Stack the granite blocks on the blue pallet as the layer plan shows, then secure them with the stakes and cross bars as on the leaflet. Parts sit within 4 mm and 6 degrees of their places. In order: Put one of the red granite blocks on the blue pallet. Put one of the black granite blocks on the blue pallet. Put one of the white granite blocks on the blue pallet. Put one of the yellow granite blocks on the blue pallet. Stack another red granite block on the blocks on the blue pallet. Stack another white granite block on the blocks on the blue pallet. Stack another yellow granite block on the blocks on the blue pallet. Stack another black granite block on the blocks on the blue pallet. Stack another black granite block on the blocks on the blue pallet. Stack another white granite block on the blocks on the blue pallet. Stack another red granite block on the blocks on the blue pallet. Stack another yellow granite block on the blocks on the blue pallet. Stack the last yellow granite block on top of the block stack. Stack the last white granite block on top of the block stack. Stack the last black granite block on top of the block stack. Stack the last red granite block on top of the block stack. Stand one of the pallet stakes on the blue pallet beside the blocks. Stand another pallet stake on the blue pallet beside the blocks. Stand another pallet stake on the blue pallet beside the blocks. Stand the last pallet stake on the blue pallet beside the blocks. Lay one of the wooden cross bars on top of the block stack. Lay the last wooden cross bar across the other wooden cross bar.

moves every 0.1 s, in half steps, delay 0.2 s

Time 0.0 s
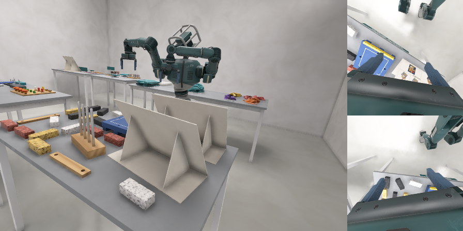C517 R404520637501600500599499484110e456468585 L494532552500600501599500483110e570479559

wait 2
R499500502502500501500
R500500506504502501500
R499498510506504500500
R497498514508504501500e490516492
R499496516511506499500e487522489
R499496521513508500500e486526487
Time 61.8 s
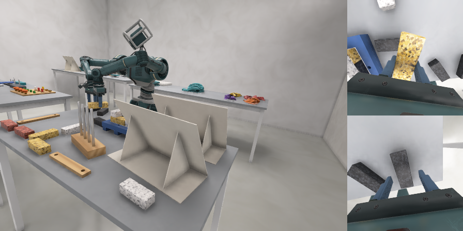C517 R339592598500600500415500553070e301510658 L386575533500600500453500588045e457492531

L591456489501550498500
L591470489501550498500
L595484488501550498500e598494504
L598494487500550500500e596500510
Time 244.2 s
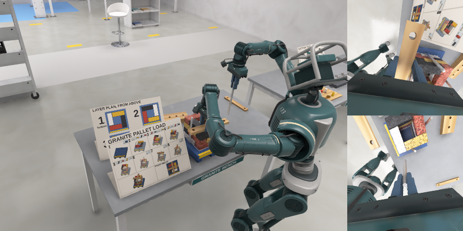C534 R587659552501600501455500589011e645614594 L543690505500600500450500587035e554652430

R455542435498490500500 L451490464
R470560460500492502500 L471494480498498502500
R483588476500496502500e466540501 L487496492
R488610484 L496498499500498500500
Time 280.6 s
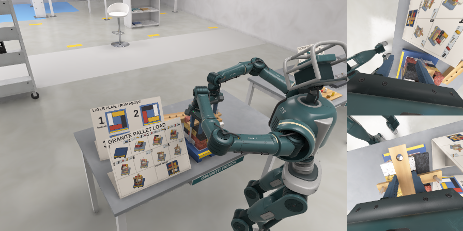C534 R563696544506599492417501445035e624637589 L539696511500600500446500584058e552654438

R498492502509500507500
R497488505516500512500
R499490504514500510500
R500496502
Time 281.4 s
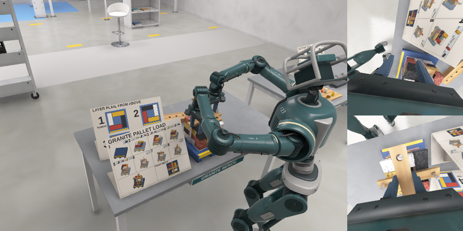C534 R563694545500600500417500445035e625634588 L539696511500600500446500584058e552654438

R500510500493500495500
R500508500493500495500
R500508500493500495500
R500508500493500495500
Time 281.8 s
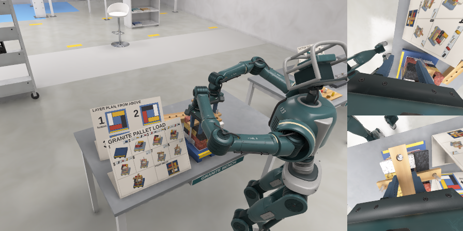C534 R563696545505600495417501445035e624636589 L539696511500600500446500584058e552654438

hold
hold
hold
R500500500
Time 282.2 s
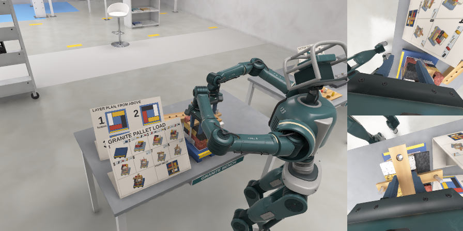C534 R563697545506600492417501445035e623638589 L539696511500600500446500584058e552654438

R500502500
R500504500500502500500
R500506498
R500508500
R500510500
R500510500
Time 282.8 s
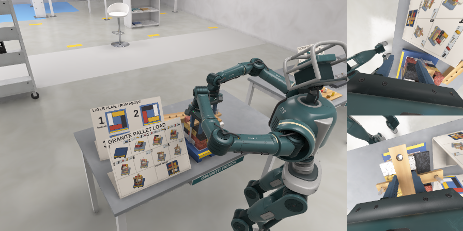C534 R563698545506600492416501446035e623638589 L539696511500600500446500584058e552654438

R500510500
R500510500
R500510500
R500510500
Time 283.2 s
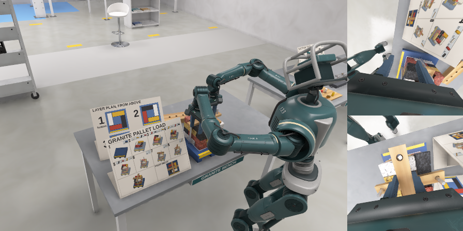C534 R563700545506600492416501446035e623639589 L539696511500600500446500584058e552654438

R500510500
R500510500
R500510500
R500510500
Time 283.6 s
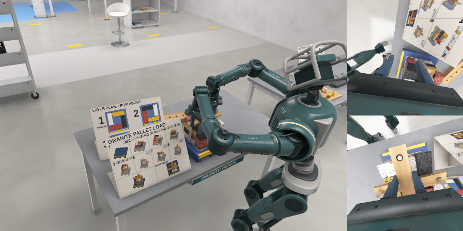C534 R563703545506600492416501446035e623640589 L539696511500600500446500584058e552654438

R500508500
R500508500
R500510500
R500510500
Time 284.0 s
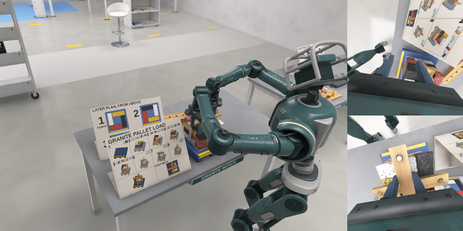C534 R563704545506600492416501446035e623641590 L539696511500600500446500584058e552654438

R500510500
R500508500
hold
hold
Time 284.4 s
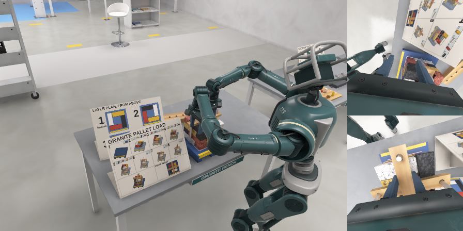C534 R563707545506600492416501446035e622642590 L539696511500600500446500584058e552654438

hold
R500500500500500500523
hold
hold
hold
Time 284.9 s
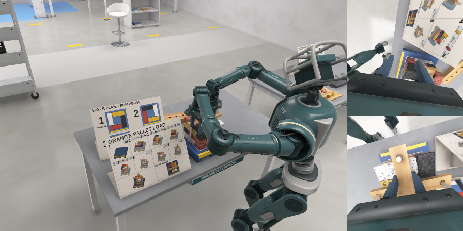C534 R563707545506600492416501446041e622642590 L539696511500600500446500584058e552654438

hold
hold
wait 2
R500486500 L495500491
R500470498500500500460 L489500477
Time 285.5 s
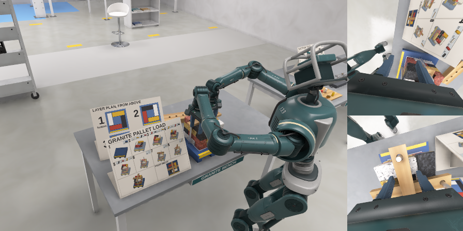C534 R563707545506600492416501446058e622642590 L539696511500600500446500584058e552654438

R499448490500500500460 L478500457
R499434478500500500460 L468500442
R494440454502500502467e493464463 L463498436
R489458433505500503500 L466498442
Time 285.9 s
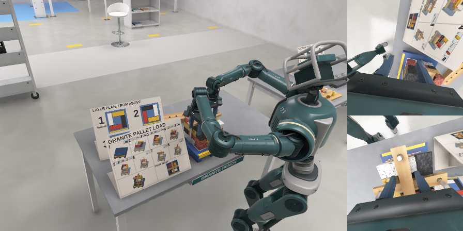C534 R563697543506600492416501446036e623638588 L535696504500600500446500584058e553655431

R487482421506500503500 L476500457
R485500421505500505500 L484502474
R488524441505500505500 L492500489
R493544463505500505500
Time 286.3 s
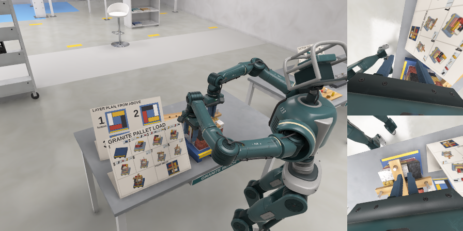C534 R561692530504600496416501446012e618634576 L529696495500600500446500584058e555655425

R496562484505500503500
R497570494505500503500
R498558500
R500538500
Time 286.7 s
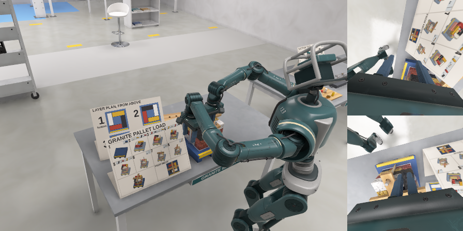C534 R559704523501600500416501446012e615639572 L529696494500600500446500584058e555655424

R500518500
R500506500
hold
hold
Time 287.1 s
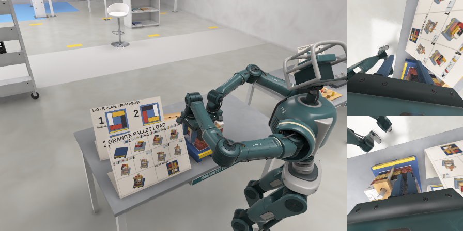C534 R559709522500600500416500446012e615641572 L529696494500600500446500584058e555655424

R500502500500498500500
R500506502
R500510502500498498500
R498512502
R498512502
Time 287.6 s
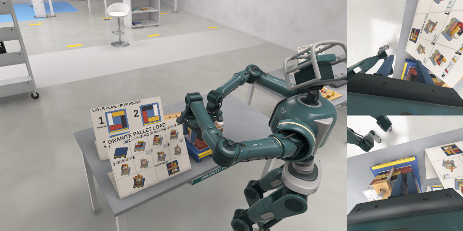C534 R559710523501600500417501445012e614642573 L529696494500600500446500584058e555655424

R498512502
R499512504
R499512504
R498512502
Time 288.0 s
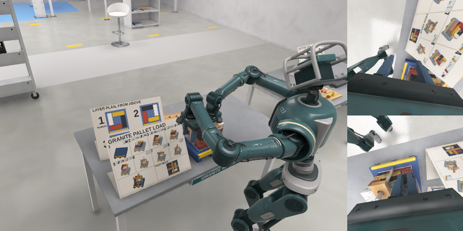C534 R559712523501600500417501445012e614643573 L529696494500600500446500584058e555655424

R498510502
R497510505
R495510507
R495508507
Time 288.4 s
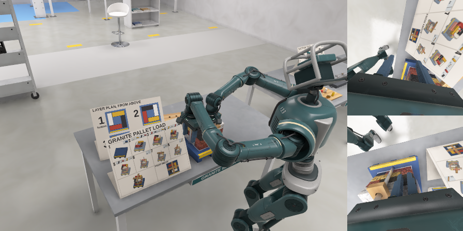C534 R558715524501600500417501445012e614645573 L529696494500600500446500584058e555655424

R495504507
R497500506
R497500506
R497500506
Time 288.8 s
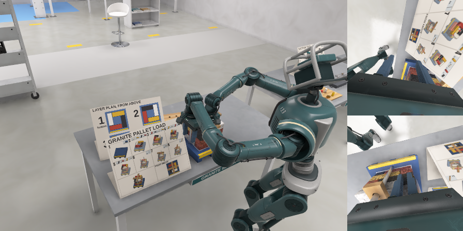C534 R557716525501600500417501445012e614645573 L529696494500600500446500584058e555655424

R497500506e502494500
R497500506
R497500505
hold
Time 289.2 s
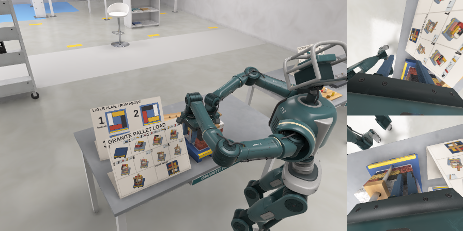C534 R557716526501600500417501445012e614645573 L529696494500600500446500584058e555656424

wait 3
R502502498
R503502494
R507500489
R507498489
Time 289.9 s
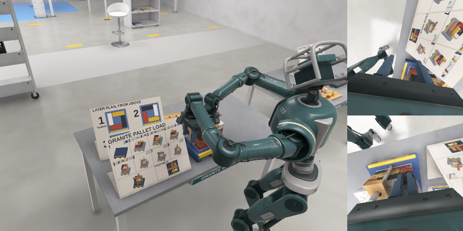C534 R557716526501600500417501445012e614645573 L529696494500600500446500584058e555656424

hold
R502498498
hold
hold
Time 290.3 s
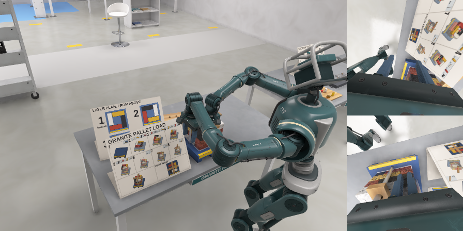C534 R558715524501600500417501445012e614644573 L529696494500600500446500584058e555656424

R500488500
R500472500
R500446500
R500426500
R500416502
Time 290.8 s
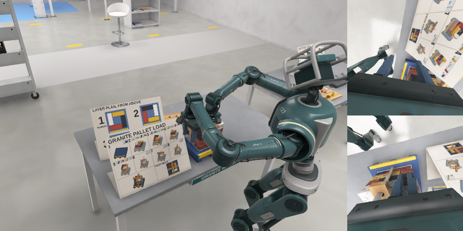C534 R558712524501600500417501445012e615642573 L529696494500600500446500584058e555656424

R503422506500500500540
R503440522500500500540
R503462540500500500540
R507484564500500500537
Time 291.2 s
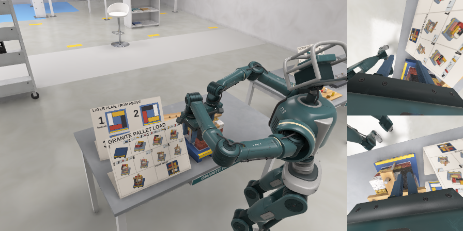C534 R558695525501600500417500445021e617635573 L529696494500600500446500584058e555656424

R509498584e528492557
R510506587500502500500
R508508574
R505508550
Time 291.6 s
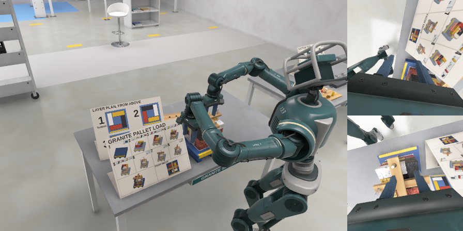C534 R559692540501600500417500445057e622633584 L529696494500600500446500584058e555655424

R502504530
R502502514
hold
hold
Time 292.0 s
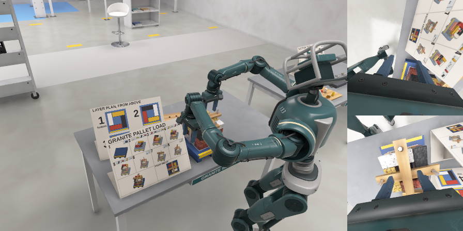C534 R560693549500600500416500445062e625634589 L529696494500600500446500584058e555655424

hold
R499510496500504500500
R499520492502506500500
R499534492502506500500
R497540496
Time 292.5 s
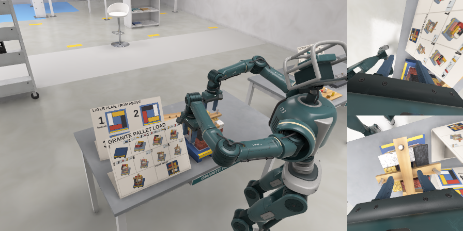C534 R560695549500600500415500447062e624635588 L529696494500600500446500584058e555655424

R500542500
R500538500500500500460
R500530500500500500460
R500522498500500500460
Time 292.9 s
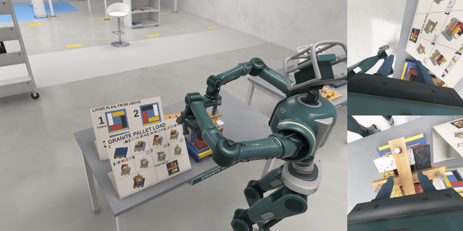C534 R560703548501600501414501449062e623638589 L529696494500600500446500584058e555655424

R500510500500500500460
R500504500500500500460
hold
hold
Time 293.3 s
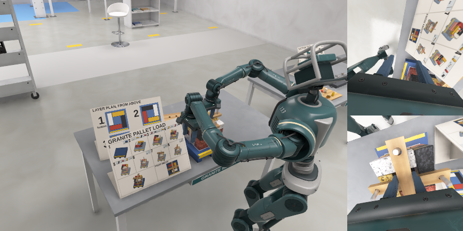C534 R560706548501600501414501449035e622640589 L529696494500600500446500584058e555655424

R500498502
R500494502498500500500
R502494500498496500500
R503496495500492500500
R503500495
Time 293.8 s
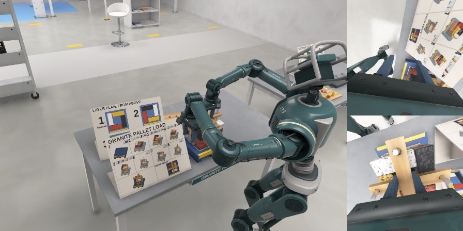C534 R560706548501600500415500448035e623640589 L529696494500600500446500584058e555655424

hold
R500504500
R500506500500500500523
hold
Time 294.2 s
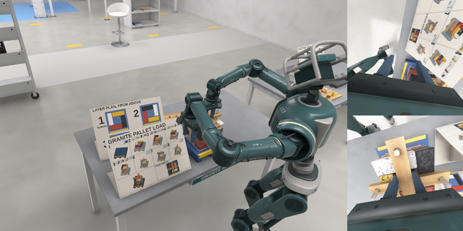C534 R561706547501600500416501446035e623640589 L529696494500600500446500584058e555655424

hold
hold
hold
hold
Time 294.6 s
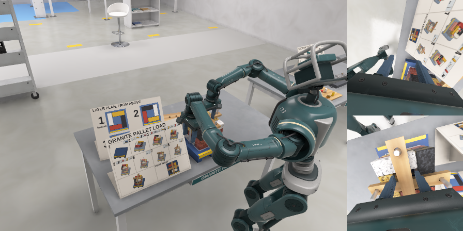C534 R561707547501600500416501446058e623640589 L529696494500600500446500584058e555655424

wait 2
R500486500
R502470502
R508448511
R513436522e524464511
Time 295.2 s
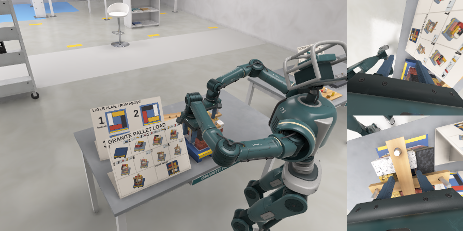C534 R561703548501600500416501446058e623639589 L529696494500600500446500584058e555655424

R529442549
R544460573
R557480595
R563494605
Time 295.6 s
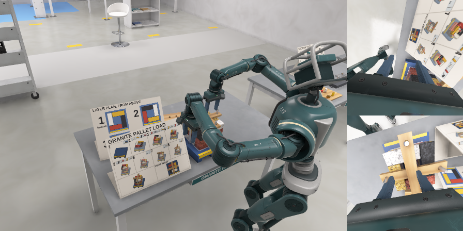C534 R568692559500600500416500445058e631633596 L529696494500600500446500584058e555656424

R565500610e584502571
R563500608e585504561
R563500608e586510555
R565502606e585516549
